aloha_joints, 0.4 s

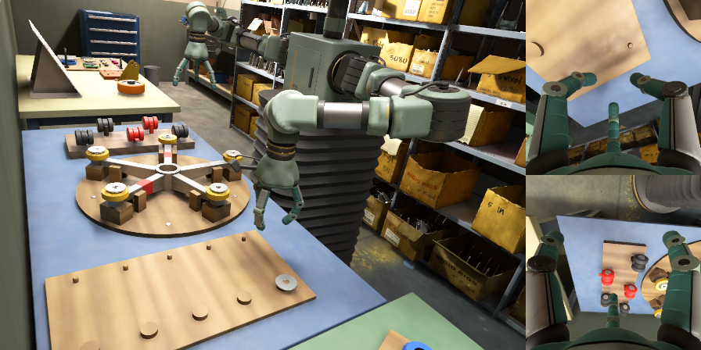R joints 95 73 -78 124 -126 129 114, 364 -359 222, 0 0 -100, 29 96 0, 142, tips 0 -82 147, 71 41 147, -71 41 147. L joints 101 79 -109 116 -121 97 -75, 381 429 103, 1 -1 -100, 14 -99 1, 56, tips 0 36 147, 31 -18 146, -31 -18 146. Torso joints 350. Base. Camera 710 1035 523, -40 -81 -42, -91 39 12
[1.764, 1.379, -1.908, 2.020, -2.114, 1.691, -1.310, 0.39, 0.000, 0.036, 0.147, 0.031, -0.018, 0.146, -0.031, -0.018, 0.146, 1.651, 1.271, -1.353, 2.172, -2.195, 2.255, 1.982, 1.00, 0.000, -0.082, 0.147, 0.071, 0.041, 0.147, -0.071, 0.041, 0.147, 0.350, 0.000, 0.000, 0.000]

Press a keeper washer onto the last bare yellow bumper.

[1.695, 1.460, -1.921, 1.733, -2.070, 1.596, -1.633, 0.40, 0.000, 0.036, 0.147, 0.031, -0.018, 0.146, -0.032, -0.018, 0.146, 1.651, 1.270, -1.354, 2.172, -2.196, 2.255, 1.982, 1.00, 0.000, -0.082, 0.147, 0.071, 0.041, 0.147, -0.071, 0.041, 0.147, 0.350, 0.000, 0.000, 0.000]
